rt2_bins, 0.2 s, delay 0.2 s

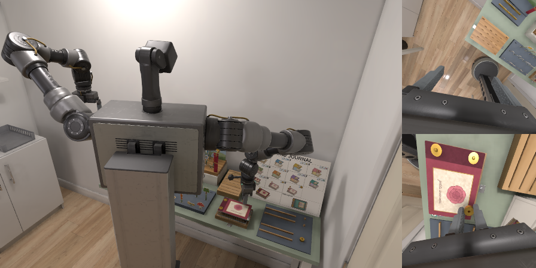R 342 -387 886, 0 0 -100, 100 7 0, 21. L 425 435 1292, 0 0 -100, 0 -100 0, 110. Base. Camera -719 -216 1797, 89 6 -45, 8 -100 3

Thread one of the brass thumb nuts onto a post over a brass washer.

0 135 148 128 128 128 162 227 128 128 128 128 128 128 0 128 128 128
